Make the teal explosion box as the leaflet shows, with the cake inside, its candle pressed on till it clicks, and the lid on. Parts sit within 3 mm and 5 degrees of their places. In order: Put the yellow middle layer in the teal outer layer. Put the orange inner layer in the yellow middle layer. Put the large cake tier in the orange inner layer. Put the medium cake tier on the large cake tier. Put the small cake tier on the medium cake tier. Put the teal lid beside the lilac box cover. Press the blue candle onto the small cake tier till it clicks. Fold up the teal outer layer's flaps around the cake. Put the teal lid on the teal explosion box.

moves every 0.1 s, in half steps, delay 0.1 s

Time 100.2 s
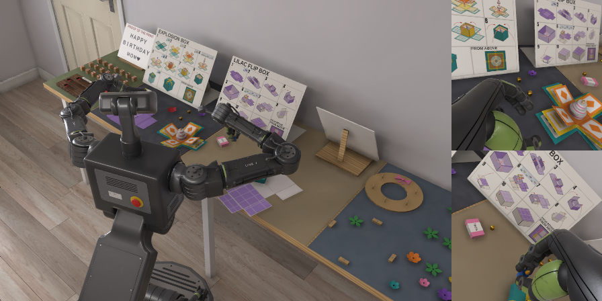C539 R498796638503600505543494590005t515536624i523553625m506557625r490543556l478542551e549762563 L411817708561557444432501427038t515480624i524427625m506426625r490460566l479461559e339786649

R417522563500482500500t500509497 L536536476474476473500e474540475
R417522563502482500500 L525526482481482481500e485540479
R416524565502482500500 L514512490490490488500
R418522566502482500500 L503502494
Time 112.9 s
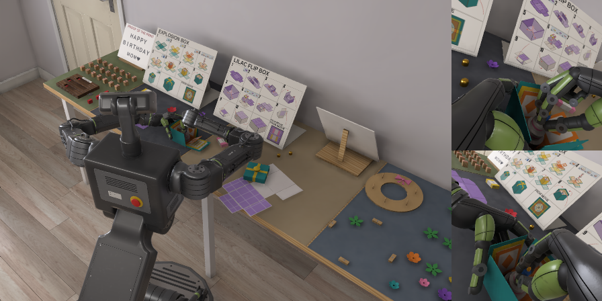C539 R449821681481596520503480598002t517537624i523550624m506557625r490543556l479542551e521781601 L446827684573543447442500419096t518522619i521384620m504383624r490460566l479461559e337798644

Rt497505498m500492496 Lt505499500i501500500
Ri499500500m500493497 Li501502501
Rt498504499 Li501500500
Lt501499501
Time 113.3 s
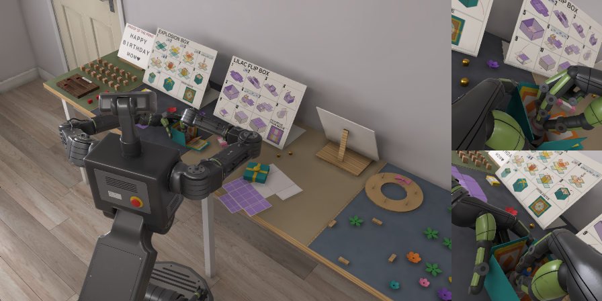C539 R449821681481596520503480598003t516537624i523551625m506557625r490543556l479542551e521780601 L446827684574543447442500419096t522522619i522385620m504383624r490460566l479461559e337798644

Rt498505498i500499499 Lt501499501i500499500
Rt498506498m500492496
Lt502499500i500499499
Rt498508498m500491496 Lt503499500i500498499
Rt498511496i499497499m499490495 Lt503499500i500497498
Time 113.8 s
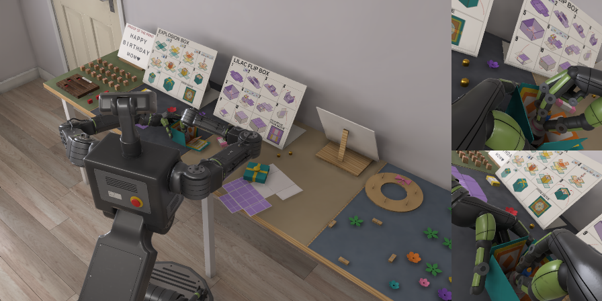C539 R449821681481596520503480598002t517537624i523551624m507557625r490543556l479542551e521780601 L446827684574543447442500419096t524521619i522384620m504383624r490460566l479461559e337798644

L500498498t503499500
Li500497498
Rt498510497i500498499 Lt502499500i500496497
Lt494493504i502510505m502515502
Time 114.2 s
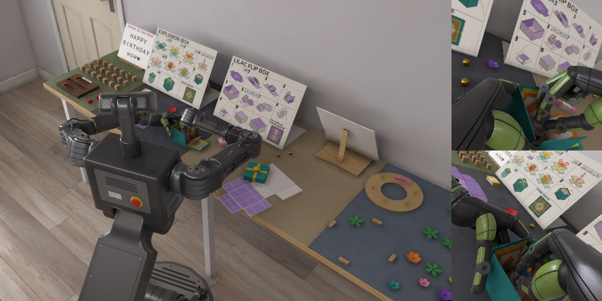C539 R449821681481596520503480598002t516537624i523550624m506557625r490543556l479542551e521780601 L446827684573543447442500419096t526521619i522384620m504383624r490460566l479461559e337798644

Rt499511496 L500498498500502500500t489490505
L500498500
L500498500500502500500t494497501m501504500
L500498498500504500500t498490503i500506502m500502501r500500499
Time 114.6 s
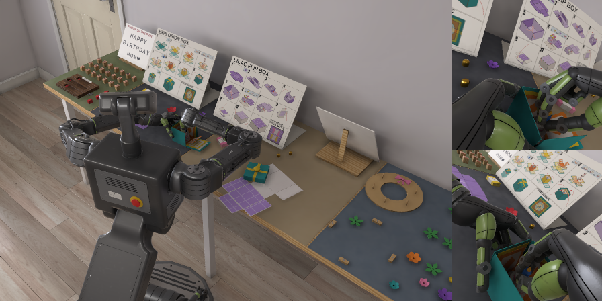C539 R449821681481596520503480598002t516537624i523550624m506557625r490543556l479542551e521780601 L446827685573542446441500419096t516511623i524394624m506398626r490460566l479461559e338798644

L500498498t499480504i499510503m500507501r500500497l500500497
Rt499512496m500489494 L500498500502502500500t500472504i499514504m500511501
L500498500502502500500t500479503i499511503m500508500r500500497
R500502498500500500500 L502498500500502500500t500482502i500512502m500506499r500500497l501499498
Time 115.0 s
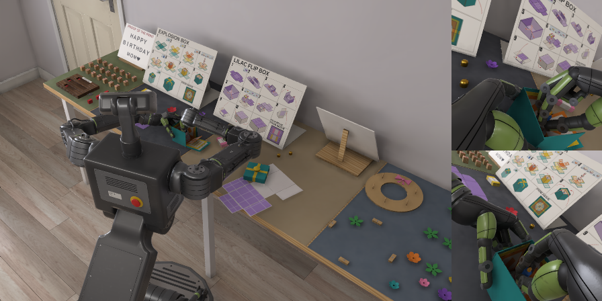C539 R449821681482596520503480598002t517537623i524550624m506557625r490543556l479542551e521780601 L446827685572543445439500421086t515503625i523397625m506406627r490460563l479461556e338798644

Rt498512496 L502498500500502500500t500489502i500508502m500501499l501499498
R498502498i499497499 Lt499494501i500505501m500498499r500500497l501499498
L500496500500502500500t499498501i500501501m500497500r500500497l500500498
Lt499499500i500501500m500497500l500500498
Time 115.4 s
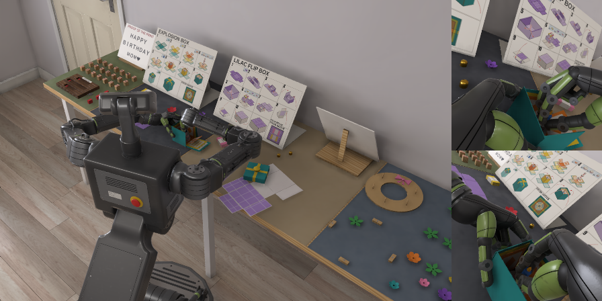C539 R449821681482596520503480598002t517537623i524550624m506558625r490543556l479542551e521780601 L446827685571543444438500421086t515503625i524400626m506405626r490460560l479460554e339798645

Lt500499500m500497500r500499499l500499498
L502498498t500498501i500501501m500497500r500498500l500499500
Rt498510497 Lr500499501l500500502
Rt498507498i499499500m499492497 Lr500500502
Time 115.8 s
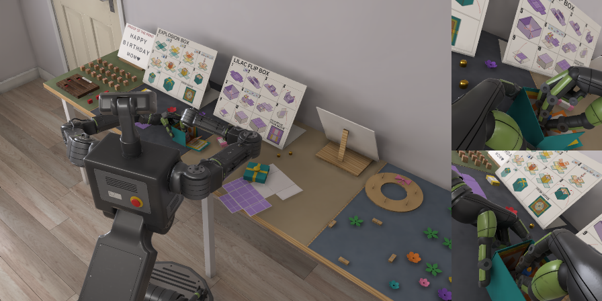C539 R449821681482596520503480598002t517537624i524550624m506558625r490543556l479542551e521780601 L446827685571542444438500422093t515507624i524398625m506401626r490459559l478459553e339798645

Rt500502500i500499500m500498500 Lt500495501i500502501m500501500
Rt500498500i500501500m500502500 Lt500493502i500504501m500502500r500499500l501500500
Rt500496500i500504500m501504500 Lt500495501r500499498l500500498
Rt500495500i500505500m500505500 Li500504501
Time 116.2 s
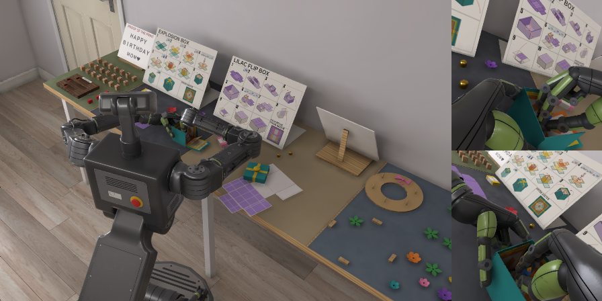C539 R449821681482596520503480598003t517537624i524551624m506559625r490543556l479542551e521780601 L446827685571542444438500422090t515505625i524399626m506402626r490459560l479459554e339798645

Rt500495500 Lt500497501i500502501
Rt500495501i501503500m500501500 Lt500499500i500501500m500499500l501500500
Rt500494501 Li500501500r500500501l501500501
Lt500496501i500503501r500500502l501500502
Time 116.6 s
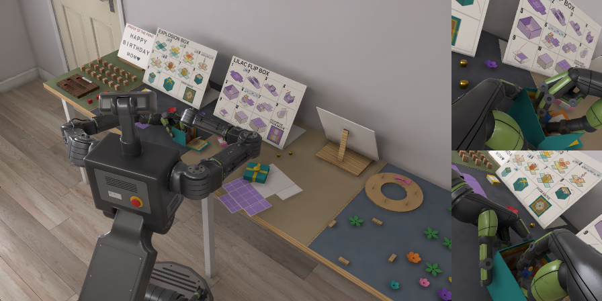C539 R449822681482596520503480598012t517533623i524556624m506563625r490543556l479542551e521781601 L446827685571542443438499422091t515507625i524399626m506402626r490458558l479459553e339798645

Rt500497500 Lt499496501r500500501l500500501
Lt499498500
Lm500501500
Lt500494501i500505501m500502500
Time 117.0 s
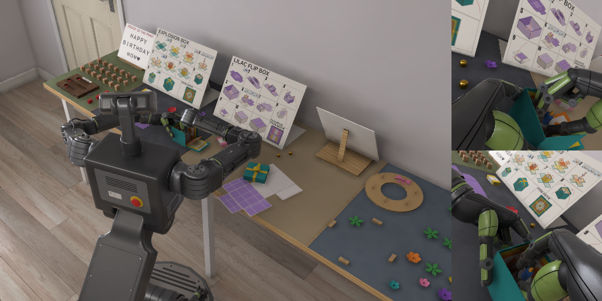C539 R449822681482596520503480598015t517530624i524557624m506563625r490543556l479542551e521781601 L446827685571542443438500422090t515505625i524398626m506402626r490458560l479459554e339798645

Rt500501500 Lt501495501i500504501r499500498l500500499
R502488498t500502500e502488500 Lt500497501i500502500
R502468498e502476502 Lt500499500m500499500r499500500
R503452496t499502500i500504500r500499502l500499501e502472502 Lr500500502l501500501
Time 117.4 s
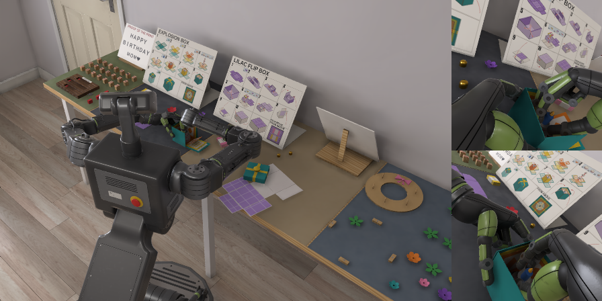C539 R449820681481596520503480598014t517531624i524557624m507563625r490543556l479542551e521778601 L446827685571542443438499422087t515504625i524400626m506403626r490458558l478459553e339798645

R503446496t499500501i499505501r500500504l501497503e502470502 Lt500501500m500498500l501501502
R507436495i499505501m500501500r500499505l500498505 Lt500501500m500499500r500501503l501501503
R511420492500496500500t499499501i500503501r500499503
R532430477500486498500i500502500r500497504l500500502 Lr500501502l500500502
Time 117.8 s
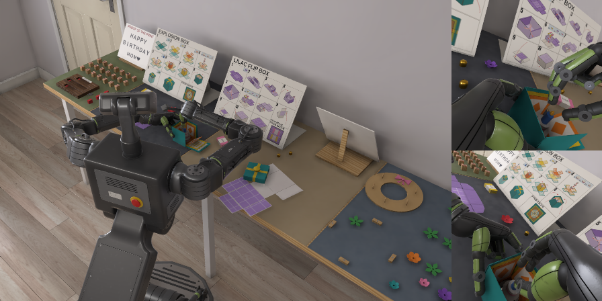C539 R450807680481596520503480598016t516531624i524561625m507563625r490542560l479539555e522771601 L446827685571542443438499422089t515505625i524401626m506402626r490459561l479460556e339798645

R560470453499472494500r500498503l500500502 Lr500500502
R581500438499464492500r500498503e577496424 Li500500499l500500501
R586510433497462491500r500500502l500500502
R586512433497460491500r500500502 Lr500500501l501500501
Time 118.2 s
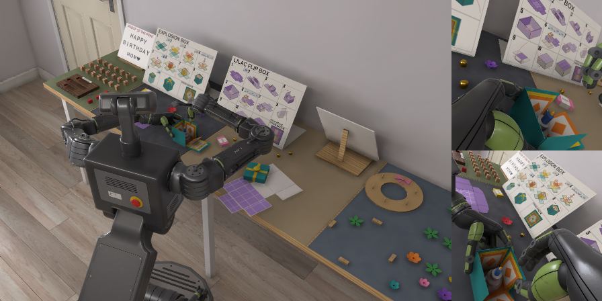C539 R464802670482597516481481596018t515530625i524563625m507563625r490539564l478539557e537768586 L446827685571542443438500422089t515505625i524401625m506402626r490459564l478460557e339798645

R584514435497460491500l501500502 Lt500501500i500499501m500498500
R584512435498462489500 Li500499501
R584512435498462489500 Lt500499500m500500499
R584512435497460491500 Lt500496500i500503500m500502499
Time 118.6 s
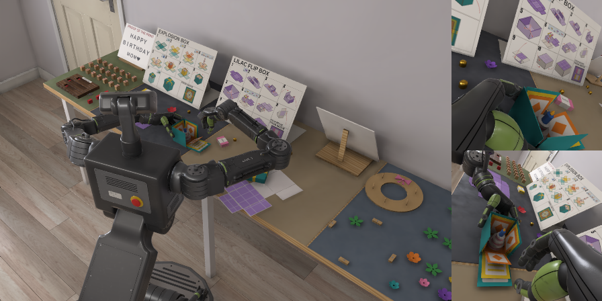C539 R482805656486598510453485587018t515530625i524563625m507563625r490540566l479539559e548771567 L446827685571542444438500422092t515507625i524399626m506400626r490459564l479460558e339798645

R583512437497460491500 Lt500492501i500505501m500504500r500500499l500500499
R583512437498460489500 Lt500494501r500500497l500500498
R584512435498460489500 Lt500497500i500502500
R584512435496460489500 Lt500499500l500500498
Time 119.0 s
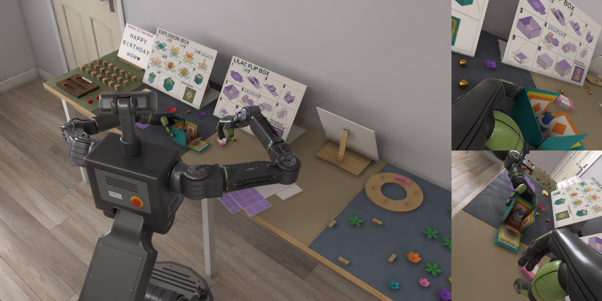C539 R501808642490599505428489569018t515530625i524563625m507563625r490540566l479539559e552774553 L446827685571542444438500422084t515502625i524401626m506404625r490459563l479460557e339798645

R584512435496460489500e507500459 Lt500501500i500501500m500499500
R582512434497460491500e506492466
R577512438497462491500 Lr500500501l500500501
R568510444495466491500 Lt500499500
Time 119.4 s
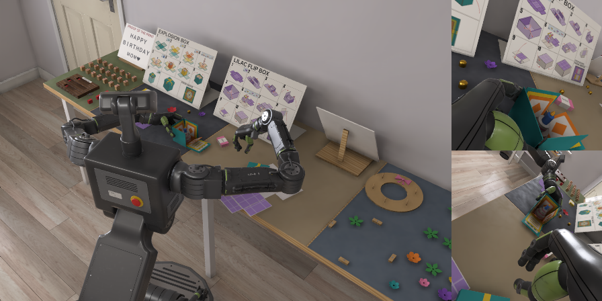C539 R519811627495600502411495545018t515530625i524563625m507563625r490540566l479539559e553773544 L446827685571542444438500422086t515503625i524402626m506403626r490459561l478460555e339798645

R554506458497474493500 Lr500500502l501500502
R533504473499484494500
R512502488499492496500
Lr500500501l500500501
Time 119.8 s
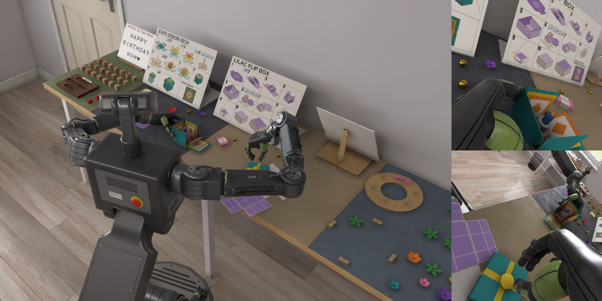C539 R529812619499600500404499529018t515530625i524563625m507563625r490540566l479539559e553773542 L446827685571543444438500422085t515503625i524402626m506403626r490459563l479460557e339798645

hold
hold
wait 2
R498498500
hold
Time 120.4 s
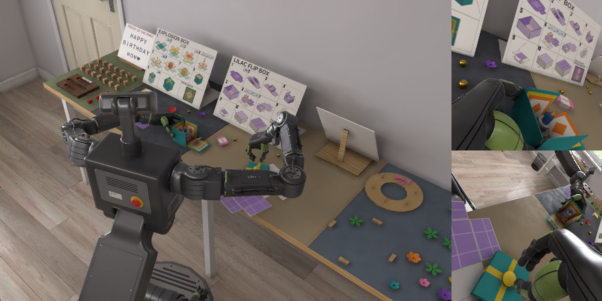C539 R529812620500600500404500529018t515530625i524563625m507563625r490540566l479539559e553773542 L446827685571543444438499422085t515503625i524402626m506403626r490459565l479461558e339798645

R498498500 Lr500500501
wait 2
R496518499t500494499i500506500m500505500
R496540499t500490499i500510500m500510500
R498550498t500491500 Lt501500500
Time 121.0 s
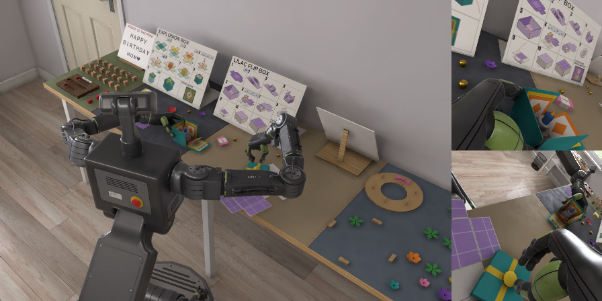C539 R529817620500600500404500529027t515526624i524568625m507568625r490540566l479539559e553775542 L446827685571543444438500422085t515503625i524402626m506403626r490459565l479460558e339798645

R498550498
R498542500
R498528500 Lt499500500
R498514498
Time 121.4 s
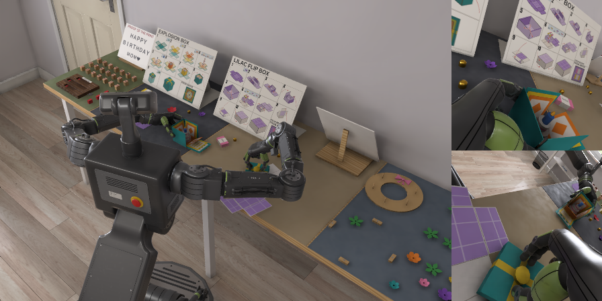C539 R529826620500600500404500529038t515520625i524573625m507573625r490540566l479539559e553777542 L446827685571543444438500422086t515503625i524402626m506403626r490459565l479460558e339798645

hold
R500504498
hold
Rt500508499i500495500m500494500 Lt500499500
R500502498t500514500i500489500m500488500
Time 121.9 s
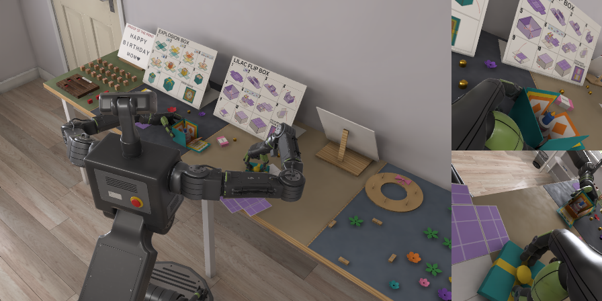C539 R529826620500600500404500529038t515521625i524573625m507573625r490540566l479539559e553777542 L446827685571542444438500422086t515504625i524402626m506403626r490459565l479460558e339798645

R498500498m500488500
Rt500504500i500495500m500499500
Rt500506497i499501499m499499498r500501499l500500499
Rt501514494i499498498m499496496r500500497l500500497
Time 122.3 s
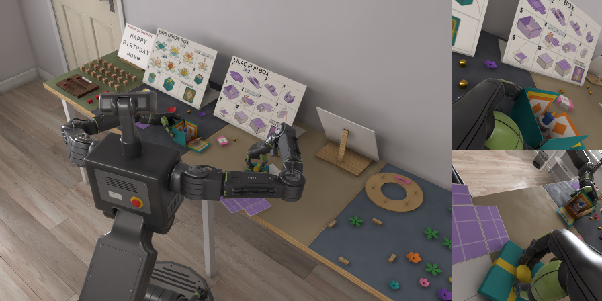C539 R529826620500600500404500529023t515527625i524565625m506566625r490540566l479539559e553777542 L446827685571543444438500422085t515503625i524402626m506403626r490459565l479460558e339798645

Rt502520493i499495498m499492496
Rt502517494i499493498m500492497r500500497
Rt502518495i499492498m500490497r500500497l501501498
R498494498l501501498
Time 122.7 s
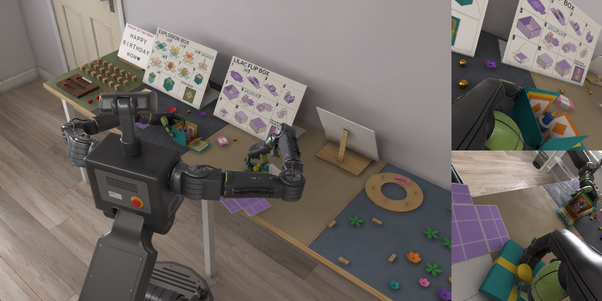C539 R529826620500600500404500529021t515530623i523565624m506566624r491540562l479540556e553777542 L446827685571543444438500422085t515503625i524402626m506403626r490459565l479460558e339798645

R498474498i499492498r500500497l501501498
R498448500500502500500t501517495r500500497l500500498
R491426505498510502500
R482418511493520503500r499501498l500500498e502474514
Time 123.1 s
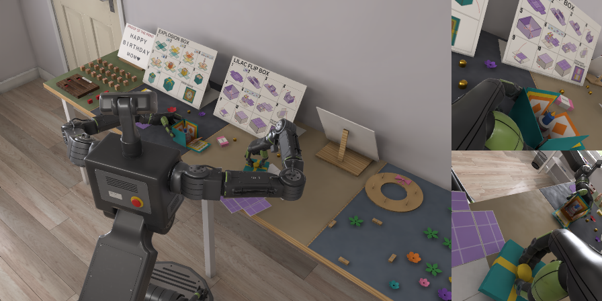C539 R528814621499600498406499534021t516530624i524565624m506566625r491540559l479540553e553775542 L446827685571543444438500422085t515503625i524402626m506403626r490459565l479460558e339798645

R467432525487536508500e499478516
R454454533482550511500e499488520
R449468538482558513500r500501499l500501499e499488518
R449476536481560515500
